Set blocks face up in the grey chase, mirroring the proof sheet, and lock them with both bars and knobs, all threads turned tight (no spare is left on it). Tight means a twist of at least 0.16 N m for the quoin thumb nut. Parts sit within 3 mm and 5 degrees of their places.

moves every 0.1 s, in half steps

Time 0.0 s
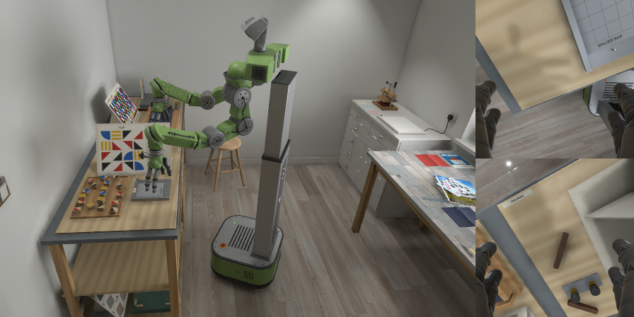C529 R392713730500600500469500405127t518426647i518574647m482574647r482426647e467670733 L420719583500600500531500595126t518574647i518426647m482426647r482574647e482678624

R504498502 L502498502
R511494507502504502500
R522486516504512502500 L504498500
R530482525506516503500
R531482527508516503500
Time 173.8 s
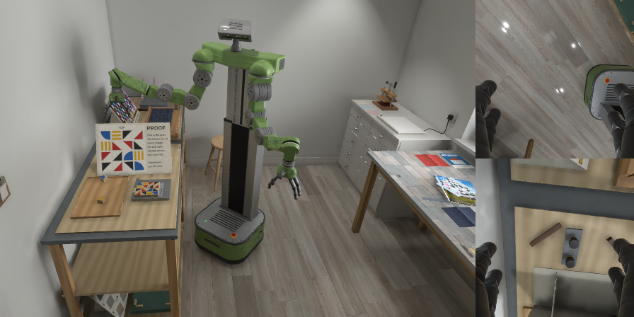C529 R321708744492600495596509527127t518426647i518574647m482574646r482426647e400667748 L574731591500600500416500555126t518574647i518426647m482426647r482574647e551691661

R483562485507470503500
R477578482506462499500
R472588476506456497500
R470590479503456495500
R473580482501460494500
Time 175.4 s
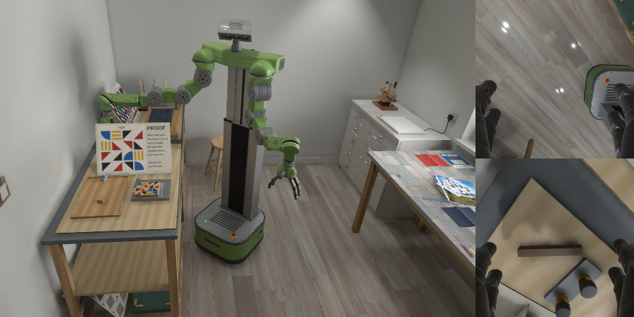C529 R309742737500600500566500575127t518426647i518574647m482574646r482426647e386671742 L574731592500600500416500555126t518574647i518426647m482426647r482574647e552691661

hold
R502496502
hold
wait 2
R501520496
R499544492
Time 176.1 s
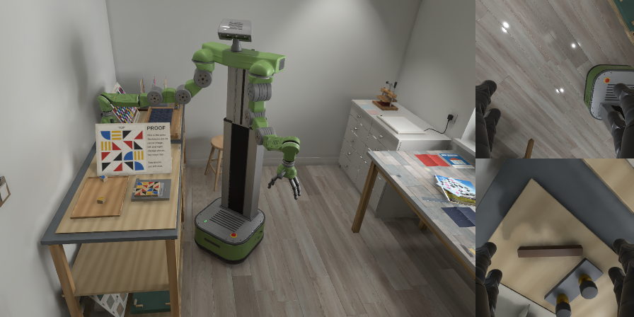C529 R309744736500600500566500575127t518426647i518574647m482574646r482426647e386671742 L574731592500600500416500555126t518574647i518426647m482426647r482574647e551691661

R497558492
R497560492
R499552496
R500540500
R500520502
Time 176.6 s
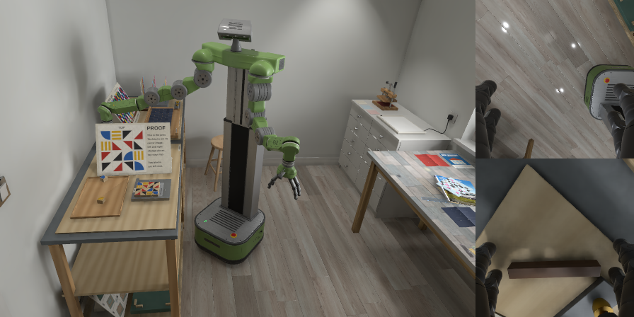C529 R308758735501600500566499575127t518426647i518574647m482574646r482426647e381670741 L574731591500600500416500555126t518574647i518426647m482426647r482574647e552691661

Re504508499
R502498500
Rt500503500i500497500m500496500r500503500
Rt500509500i500491500m500494500r500508500
Ri500495500m500495500r500509499
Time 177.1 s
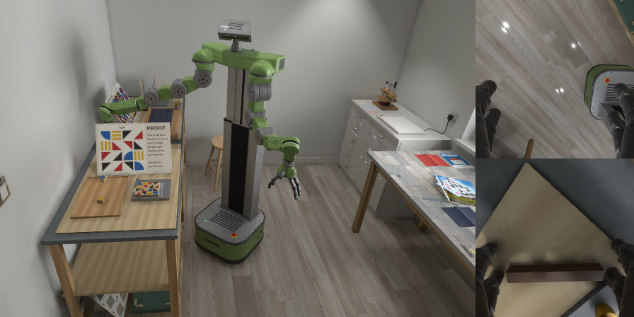C529 R308759735500600500566500575124t518430647i518570647m482570647r482430647e381671741 L574731592500600500416500555126t518574647i518426647m482426647r482574647e552691661

Rt500503499i500496499m500495500r500503499
Rt500501499i500497499m500496500r500502499
Rt500501500i500497500m500499500r500501500
Rt500500501i500497501m500496501r500505501
Rt500503502i500492503m500490503r500511503
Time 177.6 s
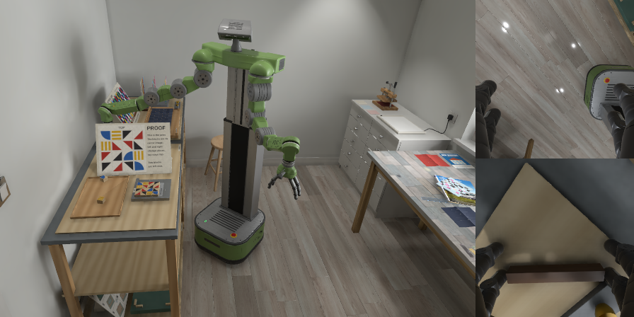C529 R308759735500600500566500575113t518434647i518563647m482566646r482435646e381671741 L574731592500600500416500555126t518574647i518426647m482426647r482574647e552691661

R502494502t500505502i500490503m500488503r500513503
R502482502m500488502
R504468501m500488502
R504456501i500498500
R504450501
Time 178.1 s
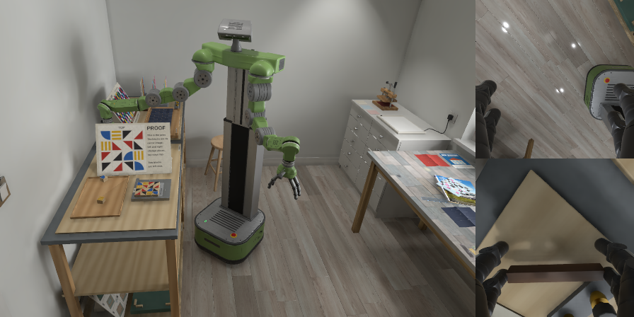C529 R308752735500600500566500575099t518440649i518554649m482565647r482436647e383674741 L574731592500600500416500555126t518574647i518426647m482426647r482574647e552691661

R504456499t500497498i500510497m500499500r500501500
R504468499
R504482501m500498500
Rm500497500r500502500
hold
Rm500496500r500503500
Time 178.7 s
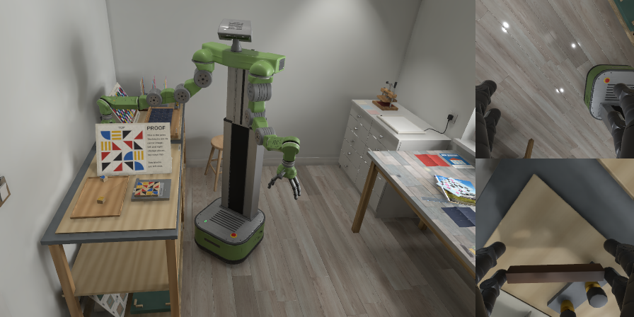C529 R308747735500600500566500575112t518437647i518564647m482566646r482434646e385673741 L574731592500600500416500555126t518574647i518426647m482426647r482574647e552691661

hold
R502490500m500496501e498490498 L502492502e500492500
R502476500r500504501e498476498 L502476502e500476500
R502460500r500505501e500464500 L502462502e500464498
R504448501m500495501e500458500 L502452502e500456498
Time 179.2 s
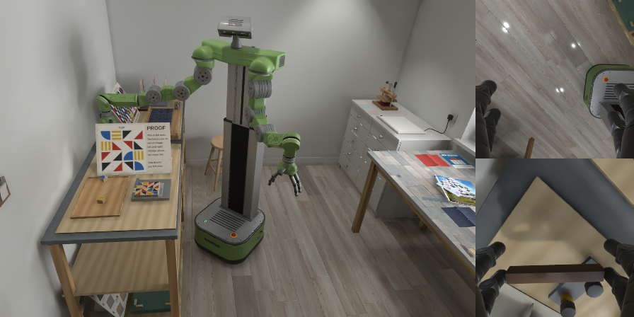C529 R308741735500600500566500575112t518436647i518564647m482565646r482434646e385669741 L574724592500600500416500555126t518574647i518426647m482426647r482574647e552686661

R504446501e500454500 L502448502e500452498
R502450502m500495502r500505502e500454500 L502454500e500454498
R502456502m500495502r500506502e498456500 L502456500e500456498
R502460502e498458500 L502460500e500460498
R502458502m500494501e500458500 L502460502e500460498
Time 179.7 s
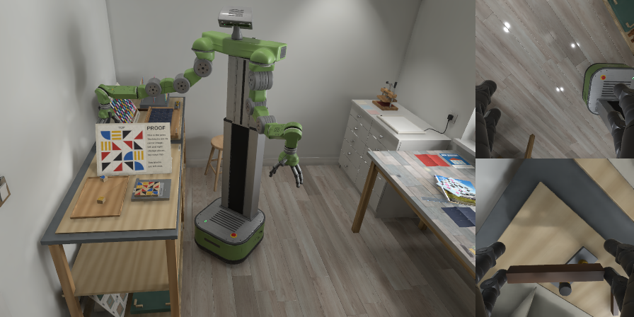C529 R308728735500600500566500575112t518436647i518564647m482566646r482435646e385657741 L574712591500600500416500555126t518574647i518426647m482426647r482574647e552674661

R502456502r500506501e500458500 L502460502e500460500
R502460502m500493501e500458498 L502462502e500462500
R504470499r500507501e498462498 L502472502e500468500
R504482499e498476498 L502486502e500482500
hold
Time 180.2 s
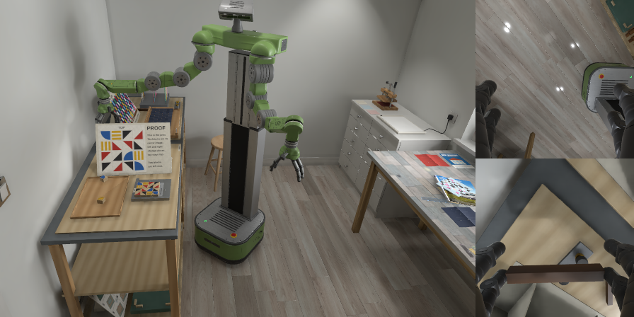C529 R308721735500600500566500575112t518436647i518564647m482565646r482435646e385647741 L574705592500600500416500555126t518574647i518426647m482426647r482574647e551665662

Rm500493502
Rr500508502
Rm500492502
hold
R515486493496506501500
R531468481494516501500m500491502
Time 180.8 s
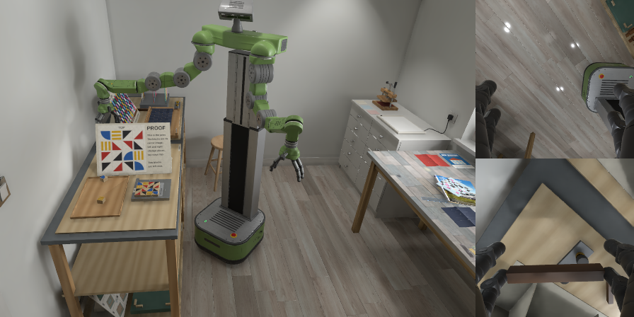C529 R309720734500600499568501574112t518436647i518564647m482565646r482435646e386649741 L574705592500600500416500555126t518574647i518426647m482426647r482574647e551665662

R553450463490528502500r500508502
R569432450486540502500 L504500499
R579424442484544501500r500509502
R583422437484544499500m500491501
R582426433485542496500
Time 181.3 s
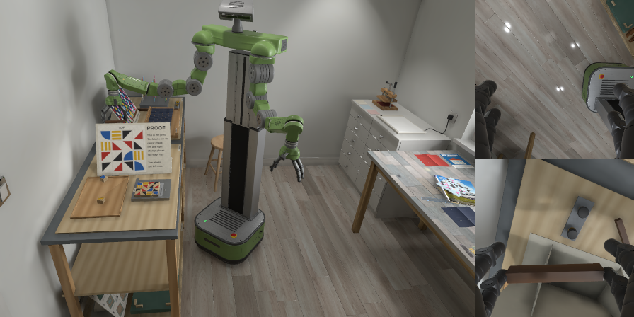C529 R327702720494599487589511545112t518436647i518564647m482565647r482435647e404658739 L574705591500600500416500555126t518574647i518426647m482426647r482574647e551665661

R580428432487540494500
R574438433489534494500m500490502r500510502
R568450436491528493500
R559466441495524495500e534492482
R550478449497520496500e530490483
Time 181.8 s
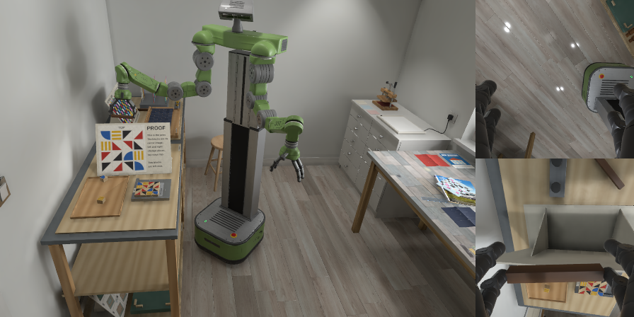C529 R346688702492598481598511515112t518436647i518564647m482565646r482435647e418659735 L574705591500600500416500555126t518574647i518426647m482426647r482574647e551665661

R540488459499514496500r500511502
R533496468501512496500
R531502466501514496500
R536506461501516496500m500489502
R543514456503520495500
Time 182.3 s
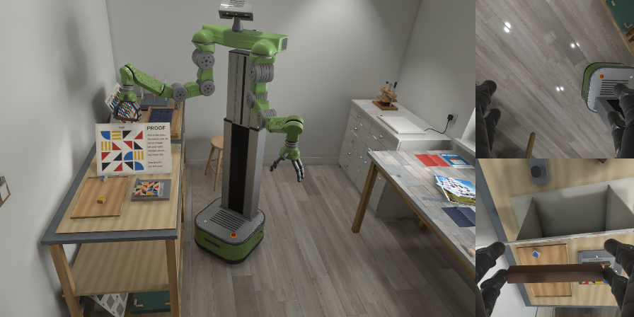C529 R356687692492598483600509501112t518436647i518564647m482565646r482435647e423660731 L574705591500600500416500555126t518574647i518426647m482426647r482574647e551665662

R549520451503526495500
R552528447503532493500r500512501
R553534444503536493500
R553542444503538495500
R555546444503540495500m500488503r500512502
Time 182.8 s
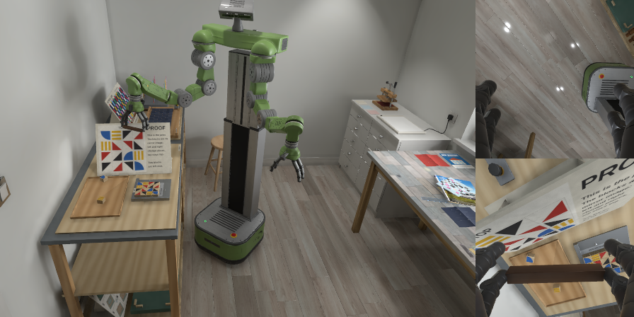C529 R370696677492599490595505470112t518436647i518564647m482565646r482435646e430667726 L574705591500600500416500555126t518574647i518426647m482426647r482574647e551665662

R555550444502542498500
R555554444502544500500
R557556444500546502500r500512503
R557558444500546502500
R557562442499548504500m500487502
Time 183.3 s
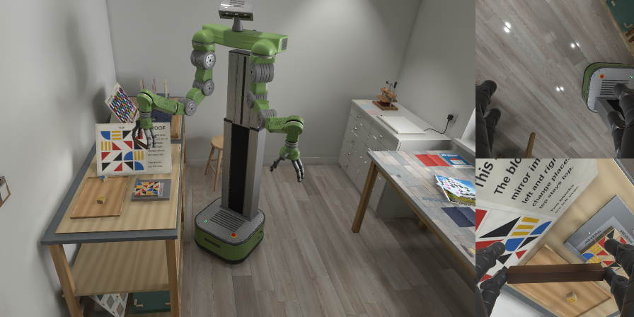C529 R385711661488599496575506434112t518436647i518564647m482565647r482435646e436678719 L574705591500600500416500555126t518574647i518426647m482426647r482574647e551665662

R557564442497548507500
R562570437495550507500
R566574434493552505500r500513503
R564572436492548501500
R557564442492540499500
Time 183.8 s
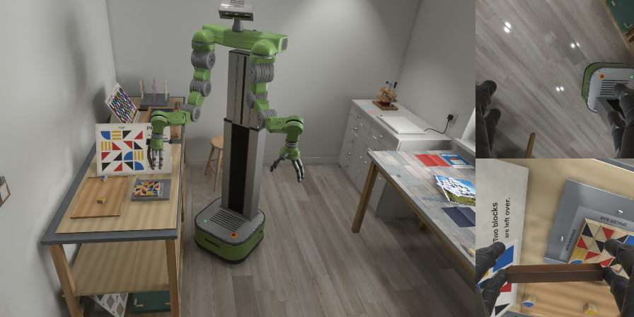C529 R402731643483599501536507407112t518436647i518564647m482564647r482435647e443684712 L574705591500600500416500555126t518574647i518426647m482426647r482574647e551665662

R541548457493528497500r500514502
R528532473495518495500
R530530473496514488500
R536538463495514483500r500514502
R536538463497514480500m500486502
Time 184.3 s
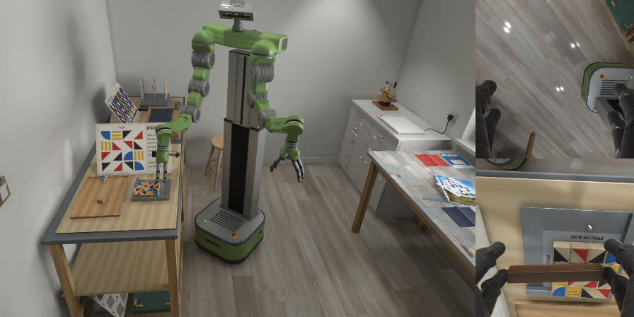C529 R413742632490600501517503402112t518436647i518564647m482565647r482436647e444682704 L574705591500600500416500555126t518574647i518426647m482426647r482574647e551665662

R532532470497510480500
R517518483498506486500
R505504495
hold
hold
